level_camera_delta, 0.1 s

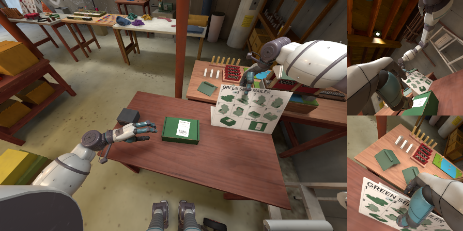R 448 500 564, -10 89 -45, 21 46 86, 70, tips 21 12 153, 30 103 155, 6 103 154. L -123 541 276, 77 58 25, -56 81 -18, 60, tips 21 -18 153, 30 -98 155, 6 -98 154. Base. Head 0 54. Camera 745, 0 81 59, 100 0 0

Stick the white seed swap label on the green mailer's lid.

R500495502500500500501t500500500i500500500m500500500 L500500500500500500499t500500500i500500500m500500500
